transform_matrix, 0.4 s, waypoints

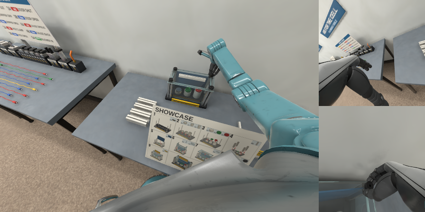R 576 -562 961, 0 1 -100, 23 -97 -1, 20, tips 15 29 124, 24 64 125, 6 64 125. L 424 377 1212, 0 0 -100, -100 0 0, 96, tips 15 12 123, 21 -106 124, 4 -106 125. Base. Head -20 52. Camera 128 -25 1390, 58 -21 -79, -34 -94 0
right matrix: 0.974 0.225 0.004 0.576 0.225 -0.974 0.007 -0.562 0.006 -0.006 -1.000 0.961; gripper: 0.020; thumb: 0.015 0.029 0.124; index: 0.024 0.064 0.125; middle: 0.006 0.064 0.125
left matrix: 0.000 -1.000 -0.002 0.424 -1.000 0.000 -0.001 0.377 0.001 0.002 -1.000 1.212; gripper: 0.096; thumb: 0.015 0.012 0.123; index: 0.021 -0.106 0.124; middle: 0.004 -0.106 0.125
base: 0.000 0.000 0.000
head: -0.347 0.906

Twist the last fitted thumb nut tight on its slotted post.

right matrix: 0.992 -0.124 0.003 0.575 -0.124 -0.992 -0.002 -0.561 0.003 0.001 -1.000 0.961; gripper: 0.005; thumb: 0.016 0.043 0.120; index: 0.023 0.058 0.123; middle: 0.006 0.059 0.123
left matrix: 0.000 -1.000 -0.002 0.423 -1.000 0.000 -0.002 0.377 0.002 0.002 -1.000 1.213
